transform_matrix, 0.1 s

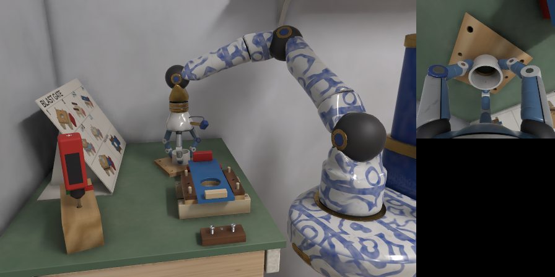R 342 -424 875, 0 1 -100, 99 11 0, 51, tips 0 -33 146, 28 17 146, -29 17 146. Base. Camera 639 493 1248, -37 -87 -31, -92 40 -1
matrix: -0.114 0.993 -0.001 0.342 0.993 0.114 0.009 -0.424 0.009 0.000 -1.000 0.875; gripper: 0.051; thumb: 0.000 -0.033 0.146; index: 0.028 0.017 0.146; middle: -0.029 0.017 0.146
base: 0.000 0.000 0.000

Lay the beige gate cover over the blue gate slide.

matrix: -0.114 0.993 0.000 0.342 0.993 0.114 0.009 -0.424 0.009 0.001 -1.000 0.878; gripper: 0.036; thumb: 0.000 -0.006 0.134; index: -0.005 -0.003 0.127; middle: 0.004 -0.002 0.127
